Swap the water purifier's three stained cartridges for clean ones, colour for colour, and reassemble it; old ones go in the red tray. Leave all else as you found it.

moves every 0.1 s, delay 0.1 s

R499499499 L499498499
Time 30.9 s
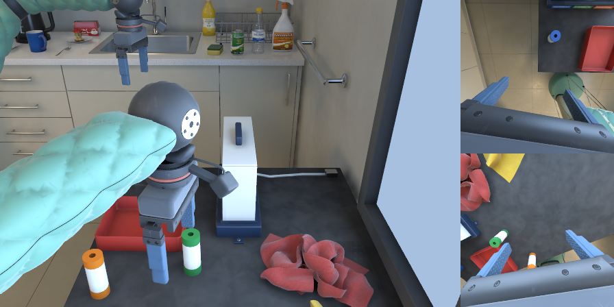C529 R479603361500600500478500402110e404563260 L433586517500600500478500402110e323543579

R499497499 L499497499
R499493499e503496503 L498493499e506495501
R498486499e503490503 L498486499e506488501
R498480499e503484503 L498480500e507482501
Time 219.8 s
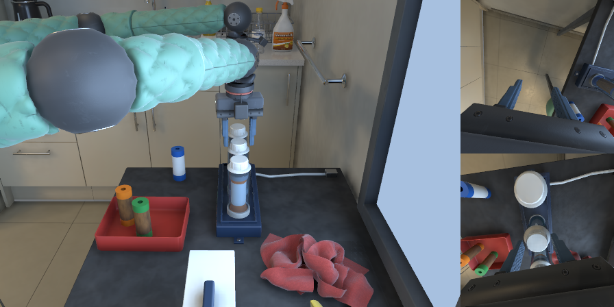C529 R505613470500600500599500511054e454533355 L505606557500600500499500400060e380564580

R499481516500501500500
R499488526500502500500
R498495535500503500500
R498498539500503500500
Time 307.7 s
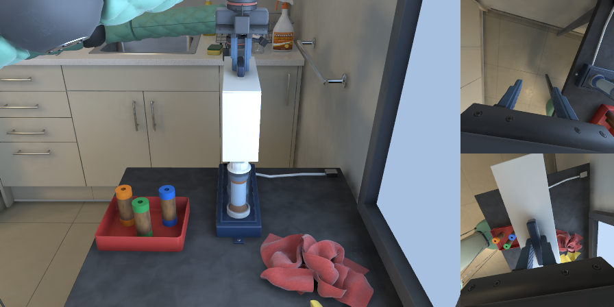C529 R505565469499600500600501499016e448510354 L505606557500600500500500400060e380564580

hold
hold
hold
hold
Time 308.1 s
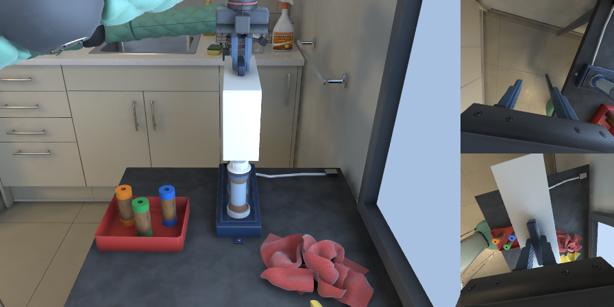C529 R506565469499600500600501499016e448510355 L505606557500600500500500400060e380564580

R497502499500500499500
R496509499
R497519499500500499500
R497529499499500499500
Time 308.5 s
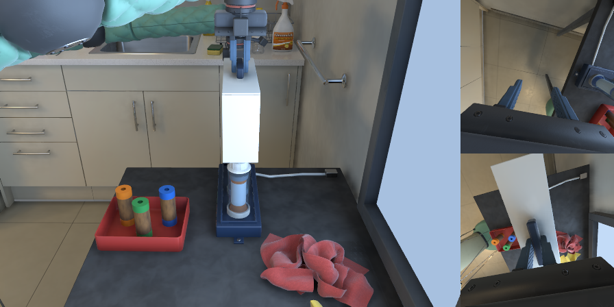C529 R505567470500600500600500499016e448511354 L505606557500600500500500400060e380564580

R497536499499500499500
R497539499499500498500
R497539499e505521510
R497539499499500498500
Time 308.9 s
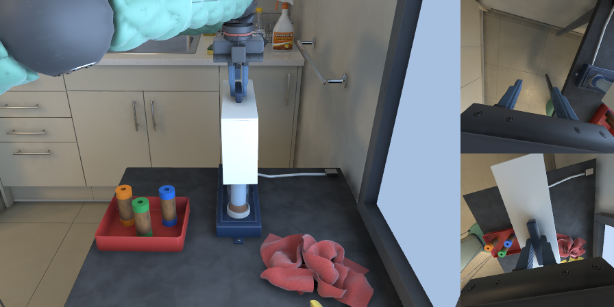C529 R504583470503600499600497499016e450517354 L505606557500600500500500400060e380564580

R497535499
R497532499499500499500
R498523498
R498513499500500499500
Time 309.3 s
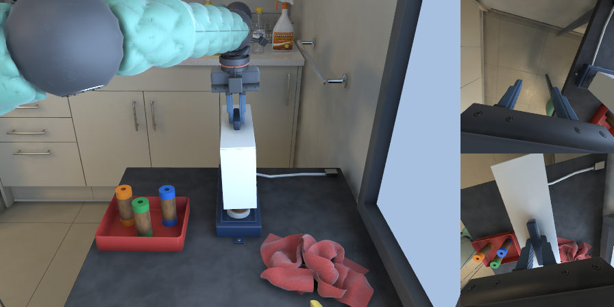C529 R504601470505600497600495499016e452523355 L505606557500600500500500400060e380564580

R498507499
R498504499
R499501499
R498499499
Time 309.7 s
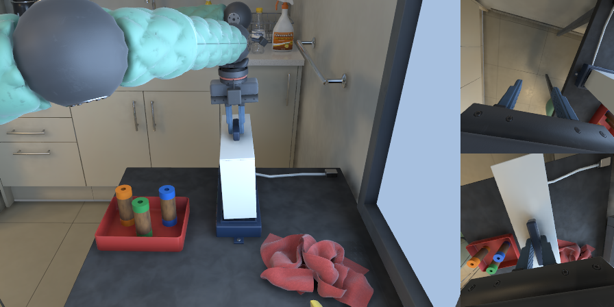C529 R503606470505600497600495499016e452525355 L505606557500600500500500400060e380564580

R495497502
R493497506
R496499505500500501500
R501500501500500503500
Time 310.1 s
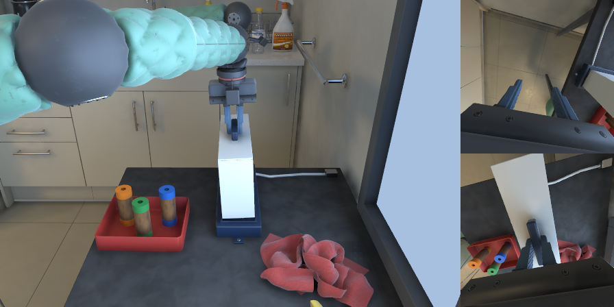C529 R502606471505600497600495499016e452526356 L505606557500600500500500400060e380564580

R504502498502500504500
R505503496503501504500
R503503495503501502500
R502502495
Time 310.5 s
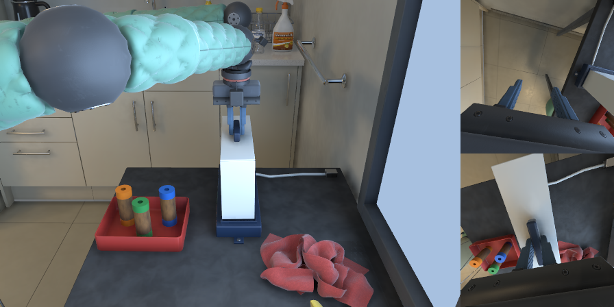C529 R504607471501600498600499499016e453529356 L505606557500600500500500400060e380564580

R501501496
hold
R500499497
hold
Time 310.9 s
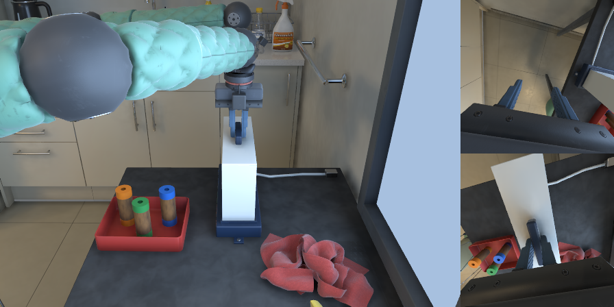C529 R505608470500600500600500499016e453530355 L505606557500600500500500400060e380564580

hold
hold
R499499499500500500540
R499499499500500500540
R499499499500500500540
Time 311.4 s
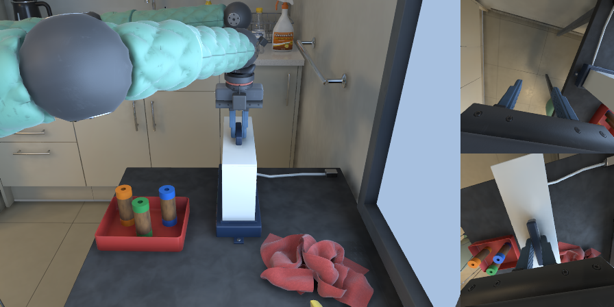C529 R505608470500600500600500499016e453530354 L505606557500600500500500400060e380564580

R499499498500500500534
hold
hold
R499497499
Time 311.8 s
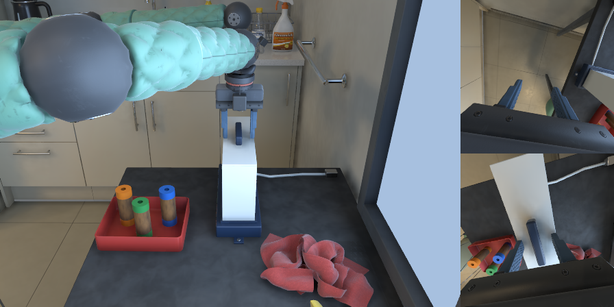C529 R505609470500600500600500499060e453530354 L505606557500600500500500400060e380564580

R499493499
R498486499
R498477498
R496470497500499500505
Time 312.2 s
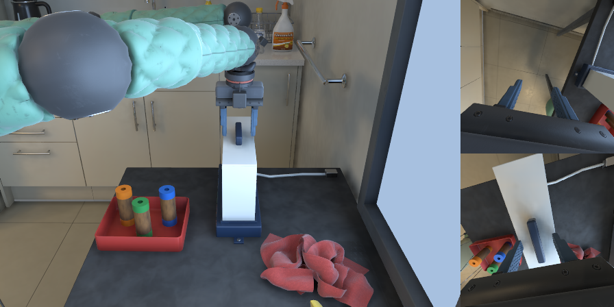C529 R505606470500600500600500499060e453528354 L505606557500600500500500400060e380564580

R489469492500497500500
R481474487500495500513
R473477481500492500500
R466480476500490500508
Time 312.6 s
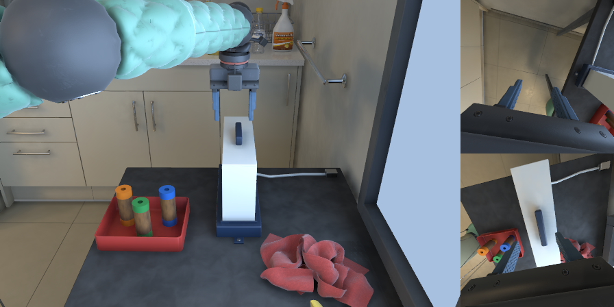C529 R501594467500600500600500503073e452522349 L505606557500600500500500400060e380564580

R462481474500489500500
R461480474500489500507
R464481477500490501500
R468483479500491501500
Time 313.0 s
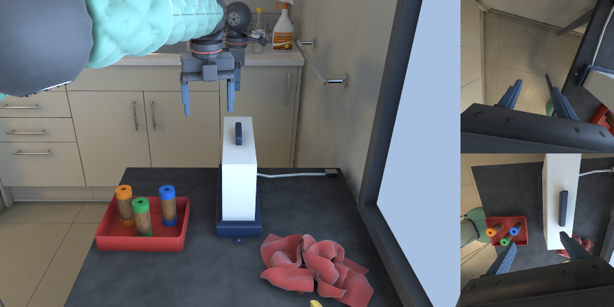C529 R485586457501600500598499519088e449515335 L505606557500600500500500400060e380564580

R477488485500494500500
R486493491500496500500
R493496495
R498498498499499501503
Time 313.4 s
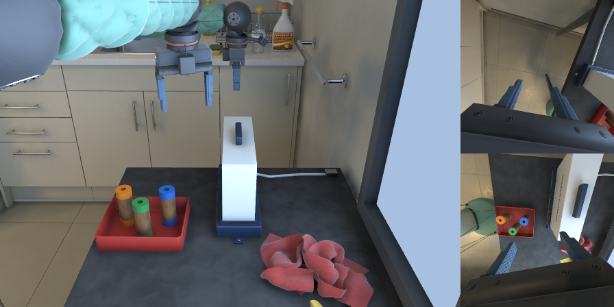C529 R475581450501600500596499529088e447511326 L505606557500600500500500400060e380564580

hold
R499499499500500500500
hold
hold
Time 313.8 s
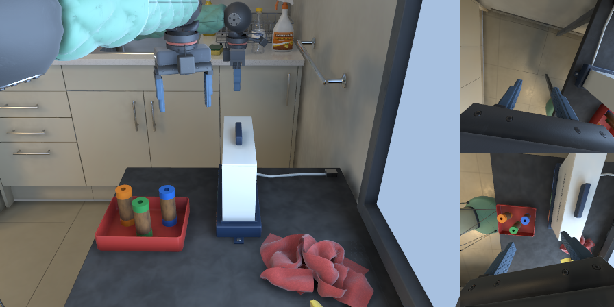C529 R475581450500600500596500530091e447511326 L505606557500600500500500400060e380564580

hold
hold
hold
hold
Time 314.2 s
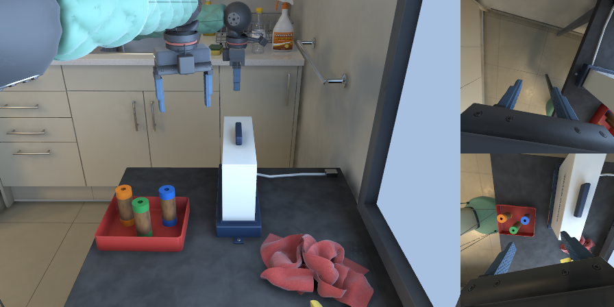C529 R475581450500600500596500529091e447511326 L505606557500600500500500400060e380564580

hold
hold
hold
hold
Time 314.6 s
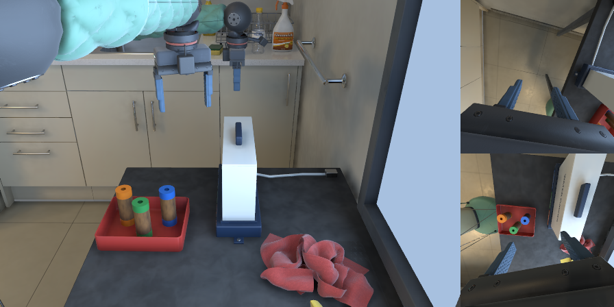C529 R475581450500600500596500529091e447511326 L505606557500600500500500400060e380564580

done
